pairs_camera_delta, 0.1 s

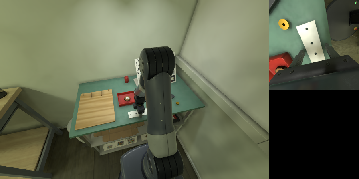R 35 180 800, 0 70 71, 23 69 -68, 74. Base. Head -16 46. Camera 1543, 0 -69 -72

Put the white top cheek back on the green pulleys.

position x=-1 y=+5 z=+5 rotation rx=+0.0 ry=-0.3 rz=-0.4 grip=-28 | base forward=+0 left=+0 turn_left=+0.0 | head pan=-0.2 tilt=-0.1
